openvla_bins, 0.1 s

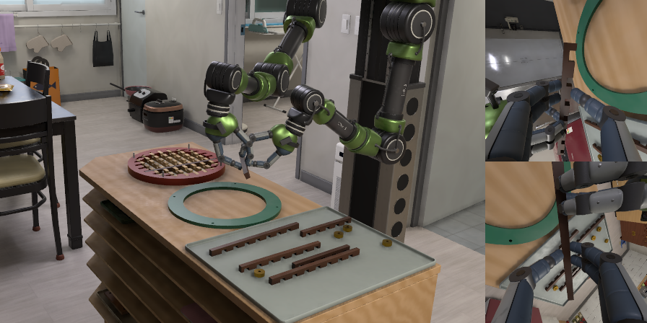R -1 2 1573, 49 84 25, 87 -49 -6, 7, tips 0 -12 145, 12 12 147, -12 12 147. L 12 -12 1649, -89 45 2, 44 87 23, 13, tips 0 15 145, 12 -15 146, -12 -14 147. Base. Camera 1527, 3 -95 -32

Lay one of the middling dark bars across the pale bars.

128 128 128 128 128 128 0 128 128 128 128 128 128 128 128 128 129 128 128 128 128 128 34 128 130 128 128 127 128 128 127 128 128 128 128
